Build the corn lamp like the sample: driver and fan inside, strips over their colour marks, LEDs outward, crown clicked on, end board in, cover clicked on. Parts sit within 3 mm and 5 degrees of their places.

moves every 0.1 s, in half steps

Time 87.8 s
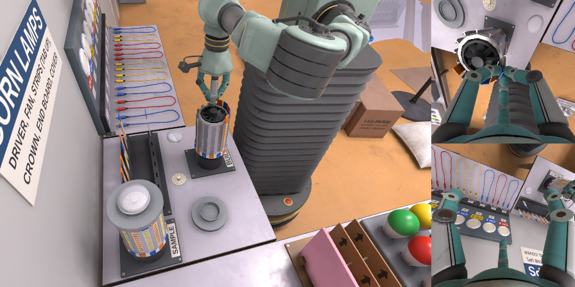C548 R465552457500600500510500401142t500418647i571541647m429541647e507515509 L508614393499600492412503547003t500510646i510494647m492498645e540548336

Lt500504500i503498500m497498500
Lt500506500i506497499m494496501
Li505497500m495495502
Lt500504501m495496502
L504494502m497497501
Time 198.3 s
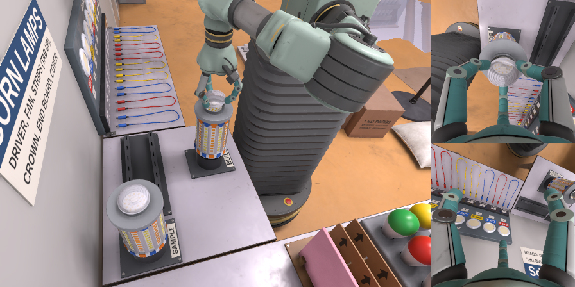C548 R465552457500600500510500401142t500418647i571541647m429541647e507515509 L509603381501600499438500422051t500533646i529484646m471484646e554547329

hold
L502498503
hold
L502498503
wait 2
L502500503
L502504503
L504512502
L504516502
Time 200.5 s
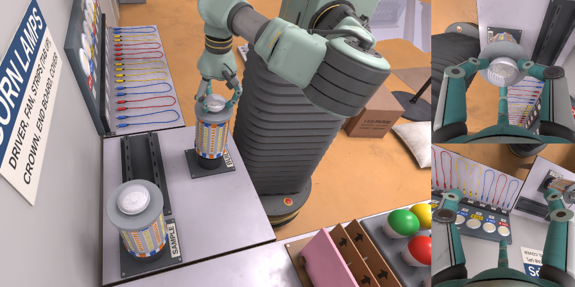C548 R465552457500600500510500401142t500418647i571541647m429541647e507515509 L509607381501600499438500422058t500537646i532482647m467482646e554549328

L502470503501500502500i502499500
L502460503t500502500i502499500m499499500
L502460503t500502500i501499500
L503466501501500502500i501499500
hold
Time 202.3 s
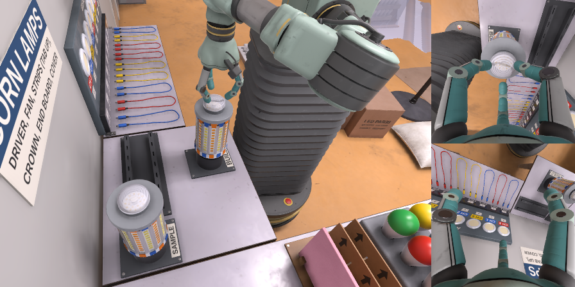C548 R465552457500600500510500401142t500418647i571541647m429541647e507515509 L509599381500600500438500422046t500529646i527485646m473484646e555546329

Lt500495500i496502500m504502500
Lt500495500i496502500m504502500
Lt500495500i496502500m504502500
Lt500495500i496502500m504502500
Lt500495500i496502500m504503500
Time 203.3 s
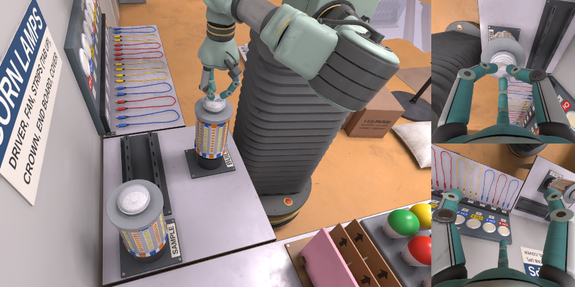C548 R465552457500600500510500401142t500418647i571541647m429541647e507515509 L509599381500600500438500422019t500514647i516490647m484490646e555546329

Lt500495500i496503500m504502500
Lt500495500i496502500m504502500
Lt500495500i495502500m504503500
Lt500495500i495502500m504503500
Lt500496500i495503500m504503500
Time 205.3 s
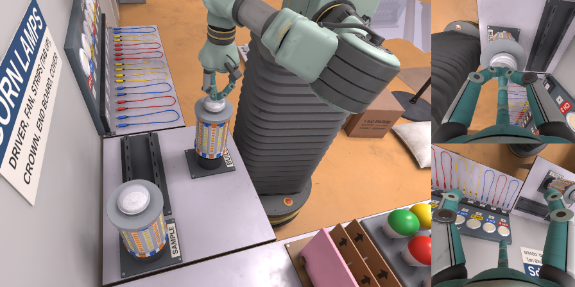C548 R465552457500600500510500401142t500418647i571541647m429541647e507515509 L509601381499600500438500422000t500504646i505496646m494496646e555547328

hold
hold
L501508502t500484490i478514483m521513484
L501490502t500505498i499502495m501501495
L501462502t500530501i523488501m477488501
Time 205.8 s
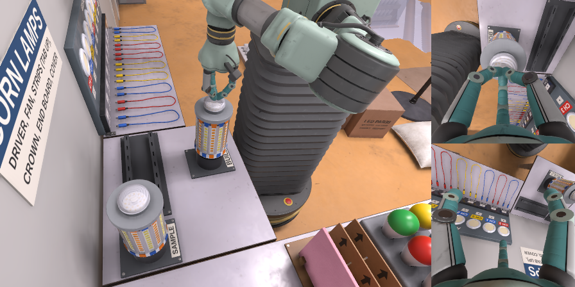C548 R465552457500600500510500401142t500418647i571541647m429541647e507515509 L509601381500600500438500422000t500505646i506496646m494496646e555547328

L503432498t500538501i532483501m469482501e509466506
L514404489i529483502e522456505
L526396474e538454500
L537410453
L544430439
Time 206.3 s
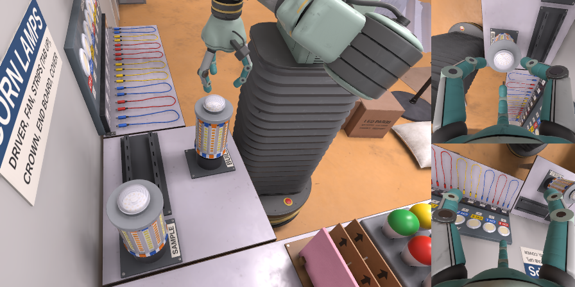C548 R465552457500600500510500401142t500418647i571541647m429541647e507515509 L511585377500600500438500422069t500543647i536479647m464479647e561540328

L543454437m499500500
L537470446
L528480461
L517486475
L511490488
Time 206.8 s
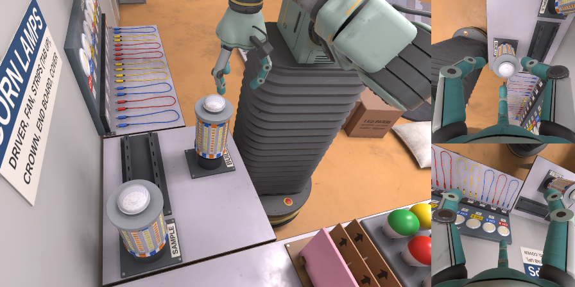C548 R465552456500600500510500401142t500418647i571541647m429541647e507515509 L518579366500600500438500422070t500543647i537478647m463479647e571541325

hold
hold
hold
hold
L502498503
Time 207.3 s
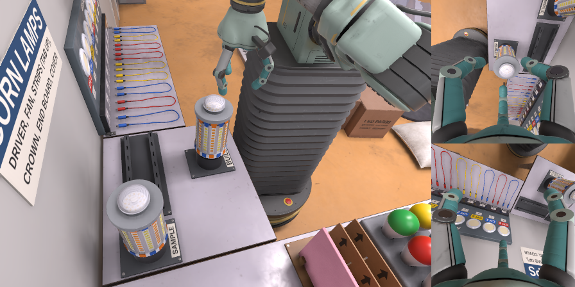C548 R465552457500600500510500401142t500418647i571541647m429541647e507515509 L519578365500600500438500422070t500543647i537478647m463479647e572541325

hold
hold
hold
hold
hold
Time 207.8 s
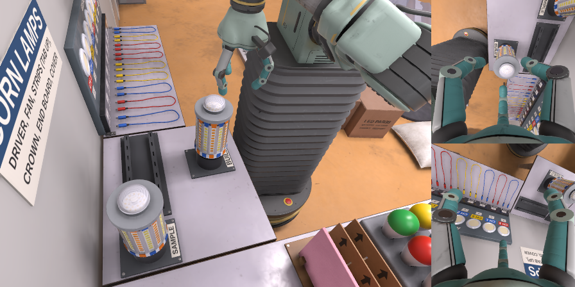C548 R465552457500600500510500401142t500418647i571541647m429541647e507515509 L519579365500600500438500422070t500543647i537478647m463479647e572541325

done
